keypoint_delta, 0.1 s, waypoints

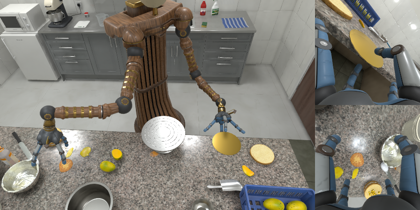R -687 1051 671, -22 93 -30, -86 -4 50, 195, tips 0 -110 179, 109 0 179, 0 109 179, -109 0 179. L 440 1262 945, -9 14 -99, -1 -99 -14, 62, tips 0 42 179, 141 0 162, 0 -39 179, -141 0 162. Camera 2132, -3 71 71, 100 5 0

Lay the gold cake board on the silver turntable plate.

R500500499501499501500500501m500500500 L500502501501521505500463493t500484500i504500496m500517500r496500496
